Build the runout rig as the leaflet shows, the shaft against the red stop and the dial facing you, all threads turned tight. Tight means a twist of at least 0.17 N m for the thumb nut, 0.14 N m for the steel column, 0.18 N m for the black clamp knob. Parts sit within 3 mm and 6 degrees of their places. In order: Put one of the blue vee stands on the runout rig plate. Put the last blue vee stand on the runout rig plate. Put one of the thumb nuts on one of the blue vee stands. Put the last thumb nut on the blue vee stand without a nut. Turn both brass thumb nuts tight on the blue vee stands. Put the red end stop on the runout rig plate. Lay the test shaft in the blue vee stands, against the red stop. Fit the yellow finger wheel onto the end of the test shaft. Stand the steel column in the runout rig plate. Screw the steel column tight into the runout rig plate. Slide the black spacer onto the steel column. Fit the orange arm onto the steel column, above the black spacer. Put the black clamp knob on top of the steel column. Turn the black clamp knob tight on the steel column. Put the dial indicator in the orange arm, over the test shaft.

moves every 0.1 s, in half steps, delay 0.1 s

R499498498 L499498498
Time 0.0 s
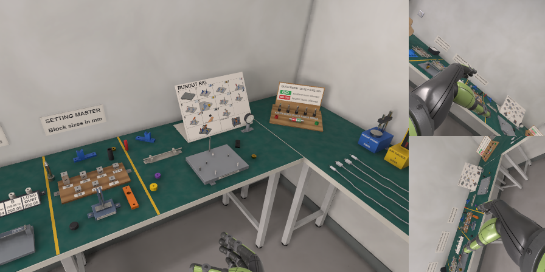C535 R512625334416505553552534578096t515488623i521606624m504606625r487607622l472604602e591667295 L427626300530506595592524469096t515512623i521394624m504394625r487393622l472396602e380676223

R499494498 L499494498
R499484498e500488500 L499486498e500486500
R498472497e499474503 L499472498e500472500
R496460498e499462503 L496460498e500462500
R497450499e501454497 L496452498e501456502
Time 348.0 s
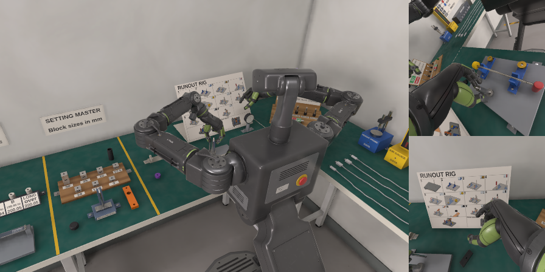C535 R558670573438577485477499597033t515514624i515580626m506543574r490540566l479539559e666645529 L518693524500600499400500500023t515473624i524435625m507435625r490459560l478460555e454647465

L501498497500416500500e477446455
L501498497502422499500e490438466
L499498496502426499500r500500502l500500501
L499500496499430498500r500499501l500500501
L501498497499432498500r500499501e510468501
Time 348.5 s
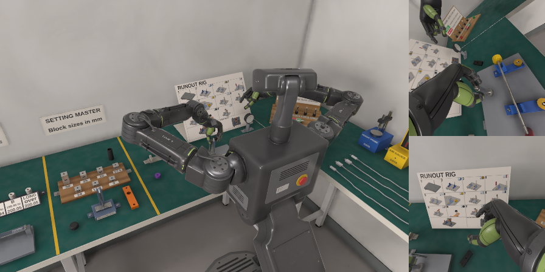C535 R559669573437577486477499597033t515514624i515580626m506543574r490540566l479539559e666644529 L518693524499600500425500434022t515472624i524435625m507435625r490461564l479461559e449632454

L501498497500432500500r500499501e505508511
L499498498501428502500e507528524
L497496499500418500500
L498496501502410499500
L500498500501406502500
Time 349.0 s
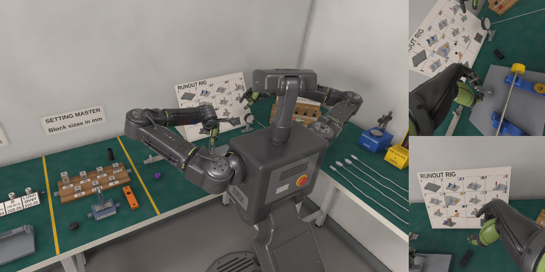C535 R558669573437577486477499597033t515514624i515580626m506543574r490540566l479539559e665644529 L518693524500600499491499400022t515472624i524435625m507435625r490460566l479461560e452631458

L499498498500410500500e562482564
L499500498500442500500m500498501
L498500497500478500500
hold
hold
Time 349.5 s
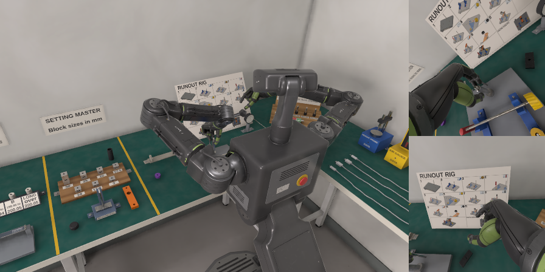C535 R559670573437577486477499597033t515514624i515580626m506543574r490540566l479539559e665644529 L518693524500600500550500414022t515472624i524435625m507434625r490460566l479461560e462628470

Lt500496500i500503500m500505499
Lt500495500i500504500
Lm500505500
Lt500496500i500504500m500504500
Lt500496500i500504500m500504500
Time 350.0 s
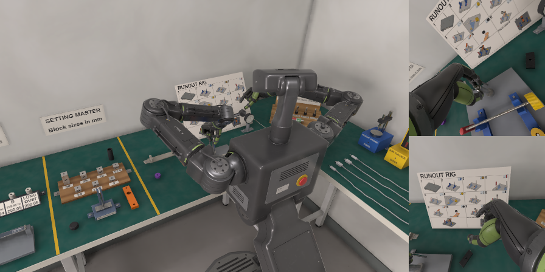C535 R559669573437577486477499597033t515514624i515580626m506543574r490540566l479539559e665644529 L518693524500600500550500414014t515468624i524438625m507439625r490460566l479461560e463628470

Lt500498500i500504500m500505500
Lt500501500i500499500m500505500
Lt500494498i499502499m499502499
Lt501487496i499505498m499503497r500500497l500500498
Lt501489497i499505499m499502498l501500497
L501498497500504500500t501489496m500503498r500500497
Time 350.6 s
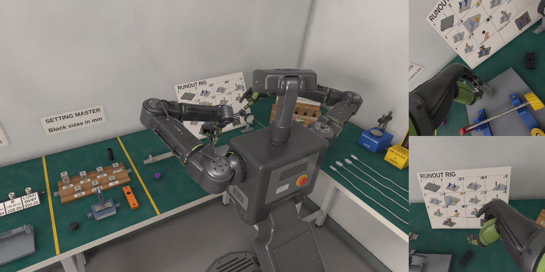C535 R558669573437577486477499597033t515514624i515580626m506543574r490540566l479539559e665644529 L518693524500600500550500414009t515466624i524441625m506443625r490460565l479461559e463628470

L499496498500532500500t501489496i499506498r500500497l501499497
L499498498500566500500m500504499r500500497
L501496497500582500500t501489497l500500498
L501496497502584499500r500500497l500500498e456514445
L501496497502586499500
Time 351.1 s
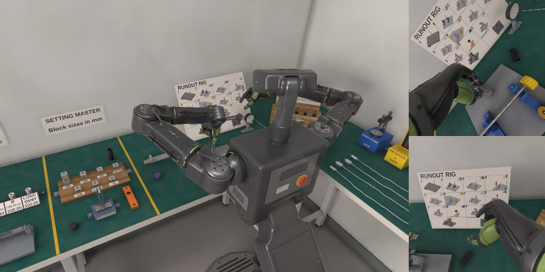C535 R558669573437577486477499597033t515514624i515580626m506543574r490540566l479539559e665644529 L518693524500600499511499401008t515464624i524441625m506443625r490460561l479460555e455631462

L502496496500586500500e475504462
L503496498500580500500i498507498r500499498l500499498
L503496498502574499500t500488496i498508497m500505497
L504496495501574497500t501486495i498509497e498522504
L504496495502574499500t501484494m500506497r499499499l500499499
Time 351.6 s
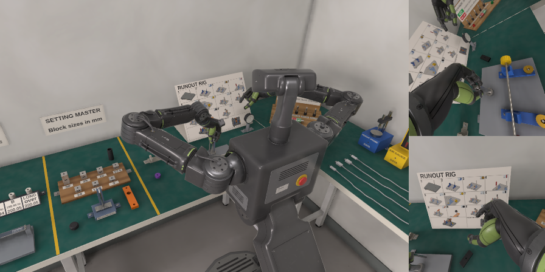C535 R558669573437577486477499597033t515514624i515580626m506543574r490540566l479539559e666644529 L518693524500600500439500420007t515464624i524441625m506444625r491459557l479459552e448634454

L504496495500574500500
L504496495500578500500r499499499
L504496495500584500500r500499499e528536549
L504494495500588500500
L504494495500588500500
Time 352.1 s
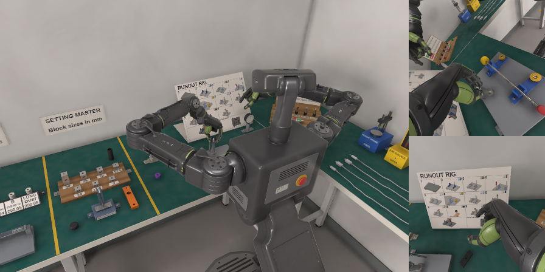C535 R558669573437577486477499597033t515514624i515580626m506543574r490540566l479539559e666645529 L518693524500600500402500481007t515464624i524441625m506444625r490458556l478458551e452644461

L503494493498588501500e553510561
L503494493498588501500
L503494493498588501500
L503494493498578501500e560498551
L501494494499548503500
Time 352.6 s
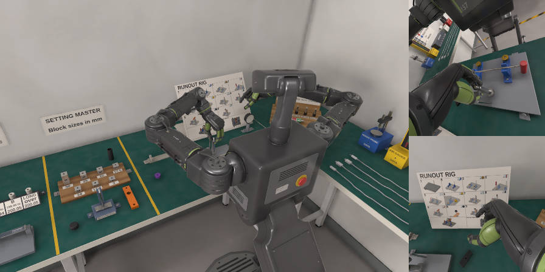C535 R558669573437577486477499597033t515514624i515580626m506543574r490540566l479539559e666645529 L518693524501600500419501558007t515465624i524441625m506444624r490458556l478458551e466648477

L500494493t500483494m500504498r500499500
L500494493
hold
L500494493498500501500t499488496i499506498m500502499
L500494493498494501500t500497499i500502500m500501500
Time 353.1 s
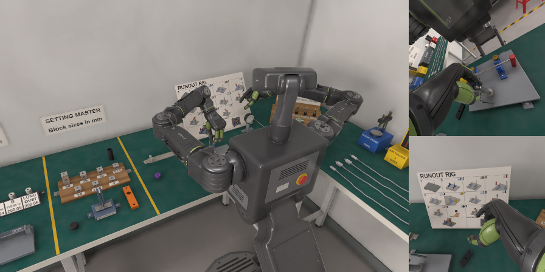C535 R558669573437577486477499597033t515514624i515580626m506543574r490540566l479539559e666644528 L519693524501600500432500574007t516465624i524441625m506445624r490457556l478458551e470647480

L498496494499482503500t500501500i500499500m500499500
Re500500500 L498496494499450503500t500503500i500496500m500496500e464498471
L498496494501420502500t500505500i500494500m500493500r500501500
L496498493501408502500t500505499i500494500m500492500r500500503l500500503e437494438
L497498495500404500500t500504500m500494501r500502505l501502505e441488436
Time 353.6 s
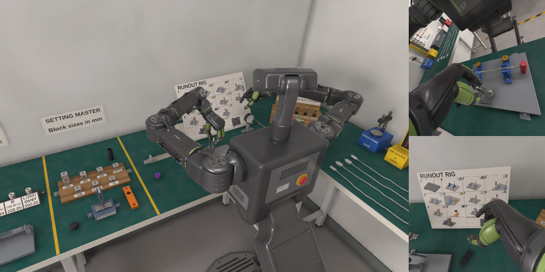C535 R559669573437577486477499597033t515514624i515580626m506543574r490540566l479539559e666644528 L519692524500600500411500545015t515469625i524438625m506441624r490457556l478458551e462648474

Re498498501 L499498496500404500500t500501500r500501504l500501503
L501496497500406500500r500503504l501502505e457472439
L498504494499412498500m501499500r500502504
L499496496502418499500e484436458
L499500496500424500500l500500502
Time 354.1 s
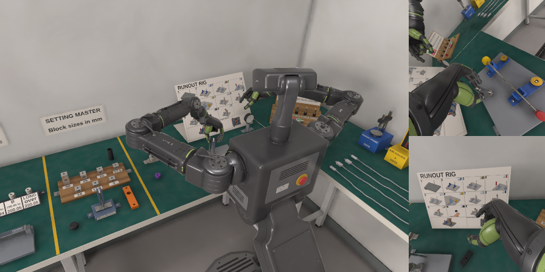C535 R558669573437577486477499597033t515514624i515580626m506543574r490540566l479539559e666643529 L518692524500600500409500459022t515472624i524434625m506435625r490460563l479461558e449641458

L501498497500430500500r500500502l500500501
L501498497500434500500r500499501
L499498496500434500500r500499501e509480503
L499498498500430500500e499522513
L499498498500426500500e506528527
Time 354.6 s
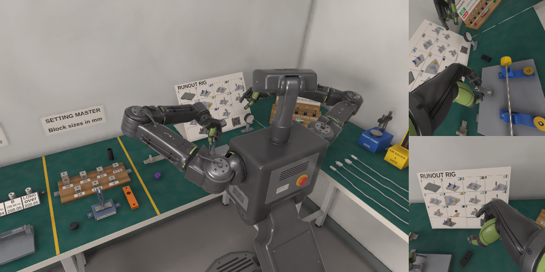C535 R559669573437577486477499597033t515514624i515580626m506543574r490540566l479539559e666644529 L518692523499600500453500412022t515472624i524434625m507435625r490460565l479461559e450627454

L497498499500416500500
L500498500500408500500
L502498499500406500500e558478565
L499498498501418502500
L499498498501452502500
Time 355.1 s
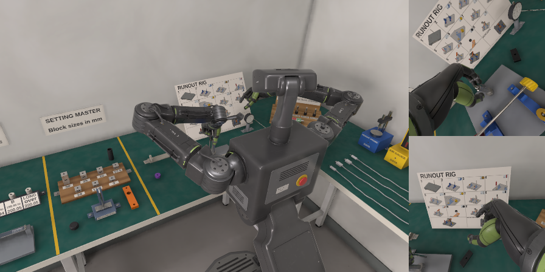C535 R558669573437577486477499597033t515514624i515580626m506543574r490540566l479539559e665644529 L518692523500600500523500403022t515472624i524434625m507435625r490460566l479461559e459628466

L498498497
hold
hold
Lt500495500i500505500m500504500
hold
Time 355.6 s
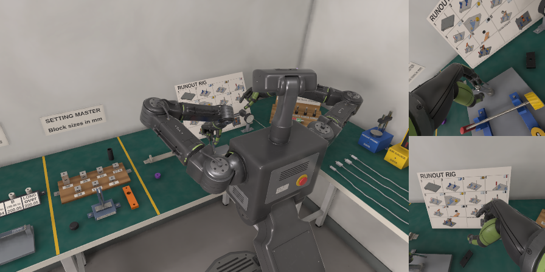C535 R558669573437577486477499597033t515514624i515580626m506543574r490540566l479539559e665644529 L518692523500600500551500414022t515472624i524434625m507435625r490460566l479461559e463627470

Lt500495500m500505500
Lt500496500i500505500m500505500
Lt500496500i499505500m500505500
Lt500496500i499500500m500505500
Lt500496499i499503499m499501499
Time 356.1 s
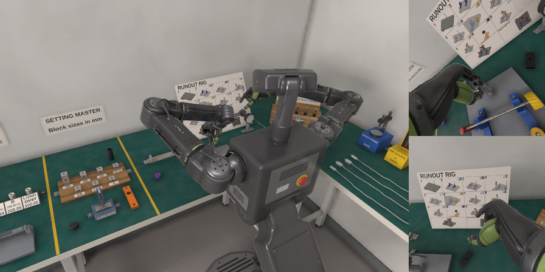C535 R558669573437577486477499597033t515514624i515580626m506543574r490540566l479539559e665644529 L518692524500600500550500414011t515466625i524440626m507441625r490460566l479461559e463627470

Lt501490496i499506497m499504497r500500498l500500498
Lt501487495i499508497m499505497r500500497
Lt501489496m500504498l501500497
L499498498500510500500m500504499r500500497
L499498498500542500500r500500497l501499498
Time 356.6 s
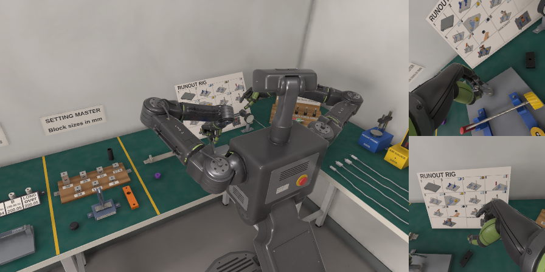C535 R558669573437577486477499597033t515514624i515580626m506543574r490540566l479539559e665644529 L518693524500600500549500413008t515464624i524440625m506443624r490460563l479461557e463627470

L501496497500572500500l500500498
L501496497501584497500r500500497l500500498e449514441
L501498497501586497500t500489497i498508498l500500498
L502496496502586499500r500499497l500499498
L504496495500584500500t500490497l500499498e479504468
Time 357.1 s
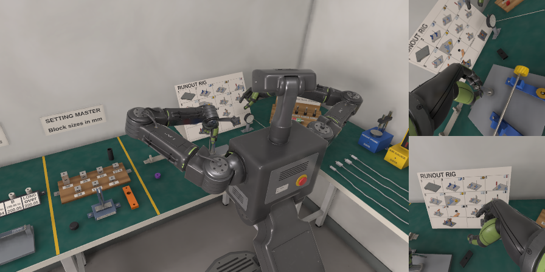C535 R558669573437577486477499597033t515514624i515580626m506543574r490540566l479539559e665644529 L518693524500600499483499402008t515464624i524440625m506443625r491460559l479460554e452631458

L505498497500580500500t501488496m500504498l500499498
L505498497502574499500t501486495i499510497m500506497r499499499
L504496495501572497500t501484494l500499499e496530505
L504496495499572498500r499499499
L504496495500576500500r500499499
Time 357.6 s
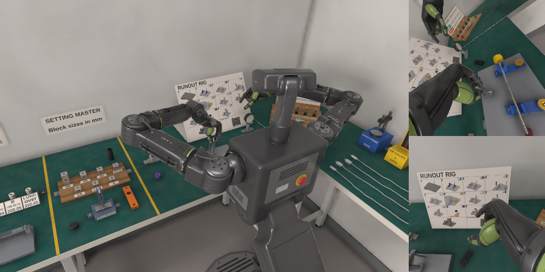C535 R558670573437577486477499597033t515514624i515580626m506543574r490540566l479539559e666644528 L518692524500600500422500438007t515464624i524441626m506443625r490459557l478459551e448635454

L504496495500582500500
L504496495499584498500e530534552
Re497500502 L504496495497586499500
L504496495498588501500e550518565
Re495506503 L506494494500588500500
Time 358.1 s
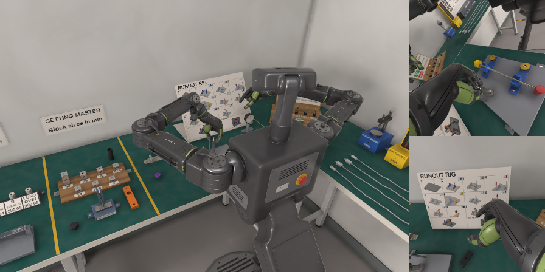C535 R558670573437577486477499597033t515514624i515580626m506543574r490540566l479539559e666643528 L518693524500600500400500510007t515464624i525442626m506444624r490458556l478458551e454646465

L504494495500588500500e561498560
L503494493498588501500
L503494493499570503500
L501494494498536501500
L501494494498512501500
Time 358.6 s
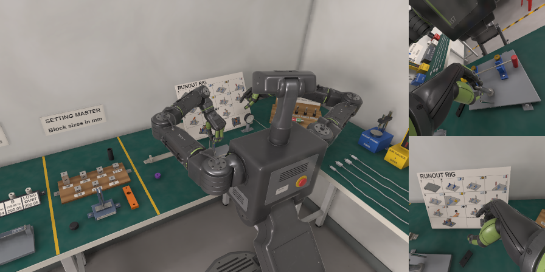C535 R559669573437577486477499597033t515514624i515580626m506543574r490540566l479539559e666645529 L519692524501600501429500570007t515465624i525442626m506445624r490458556l478458551e469647479

hold
Li497509496m500503498r500499500
L501494494499498503500t501491497i498505498m500502499
L500494493499492503500t500499500i500501500m500501500r500501500
L500496493500472500500t500502500i501498500m500498500r500501500
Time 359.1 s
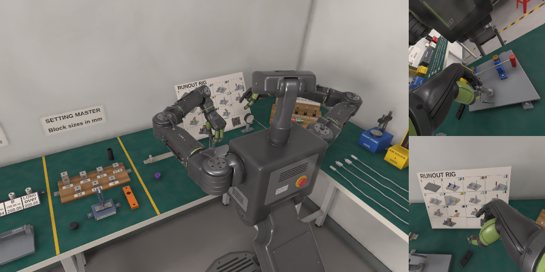C535 R558669573437577486476499597033t515514624i515580626m506543574r490540566l479539559e665645529 L519693524500600500432500573008t515465624i524441625m506444624r490457556l478458551e470647480

L498496494500440500500t500503500i501496500m500496500
L498498494498416501500t500505500i500492500m500492500r500500502l500501501e444494448
Re498498501 L498498494498406501500t501505500i499494500m500493501r500500504l501502503
L499498496500404500500i499497500m500495501r500501503l501502505
L499496498500406500500t500501500r500501506l500500504
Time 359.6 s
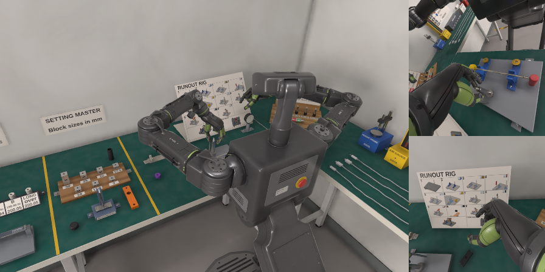C535 R558670572437577485477499597033t515514624i515580626m506543574r490540566l479539559e665646529 L519693524500600500403500523020t515471625i525435626m506437625r490458558l478459552e458646470

L498502497500406500500l500501503
L499498496501408502500t500499500m500499500r500501504l500500502
L501498494502414499500l500500502e491432461
L499498496502424499500r500500502l500500502
L499496496500432500500
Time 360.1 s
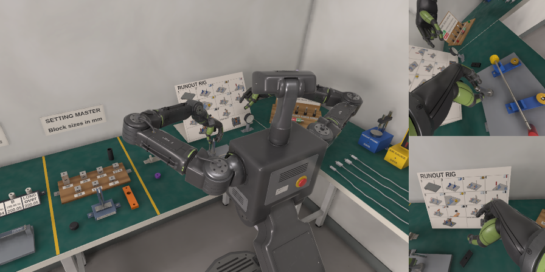C535 R558669573437577486476499597033t515514624i515580626m506543574r490540566l479539559e665645529 L518693524499600500420500440022t515472625i524435625m506435625r490460564l478460557e449635455

L501498497499434498500
L499498498499434498500l501500501e510484508
L499498498500432500500e499524517
L499498498501424502500e510526534
L499498498501414502500
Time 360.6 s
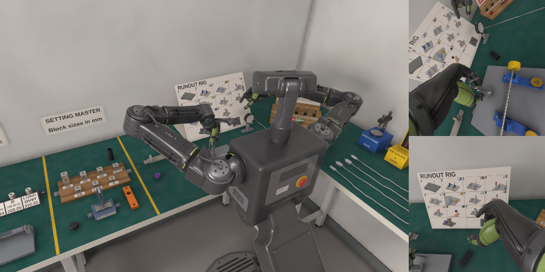C535 R558669573437577486477499597033t515514624i515580626m506543574r490540566l479539559e665645529 L518693523500600499478499402022t515472625i524435625m506435625r490460566l479461559e452627455

L500496500500406500500
L500498500500404500500e562478564
L499498498501430502500
L499498498501470502500
L498498497
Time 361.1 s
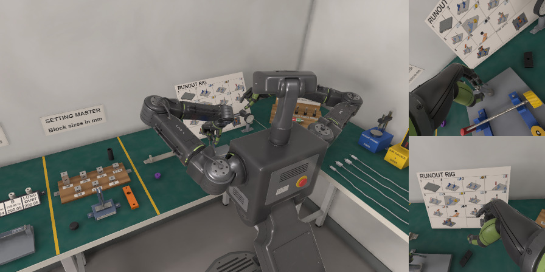C535 R559670573437576486477499597033t515514624i515580626m506543574r490540566l479539559e665645529 L519692524500600500549500413022t515472625i524435625m506435625r490460566l479461559e463625469

hold
Lt500498500i500502500m500501500
Lt500494500i500505500m500505500
Li500505500
Lt500495500i500506500m500505500
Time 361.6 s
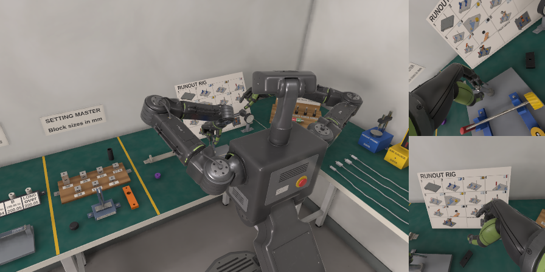C535 R558669573437577486477499597033t515514624i515580626m506543574r490540566l479539559e665645529 L518692524500600500550500413016t515469625i524437626m506437625r490460566l479461559e464625469

Lt500495500i500506500m500505500
Lt500495500i500502500m500505500
Lt500500499i499500499m500505500
Lt500494498i499505499m500501499
Lt501488495i498508497m500504497r500500497l500500498
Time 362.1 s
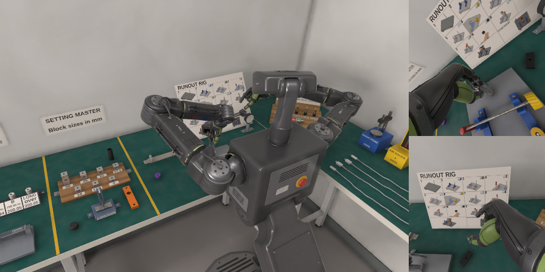C535 R558669573437577486477499597033t515514624i515580626m506543574r490540566l479539559e665645529 L518692524500600500550500413010t515466625i524440626m506442626r490460566l479461559e464625469

Lt501486496i499509498
Lm500505497l501500497
L499498498500522500500r500500497
L499498498500556500500i498508497l501500498
L501498497499578498500r500500497l500500498e449516448
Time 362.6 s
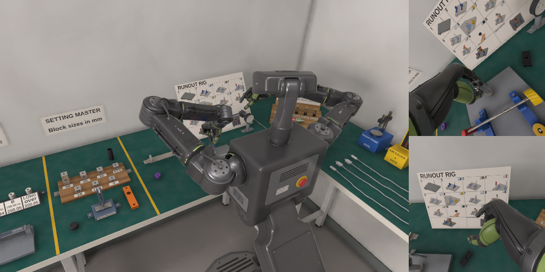C535 R559669573437577486477499597033t515514624i515580626m506543574r490540566l479539559e665645529 L518692524500600500539500408007t515464624i525442626m506442625r491460562l480461556e463625468

L501498497501586497500
L501498497502584499500r499500497l500500498
L502498496502580499500
L502496496500578500500m500505498r500499497l500499498
L502496496500574500500t501487496r500499498l500499498
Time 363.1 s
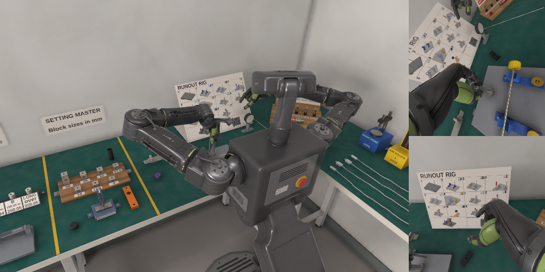C535 R558669573437577486477499597033t515514624i515580626m506543574r490540566l479539559e665645529 L518692524500600499463499407007t515464624i524442626m506442625r490460559l479460554e451631455

L503496498502572499500t502485495i498509497m500506498
L502496496502574499500t502484494i498510497m500507497r499499499l500499499
L502496496502578499500t502482494l500499499
L503496498500582500500r500498499
L504496495500586500500
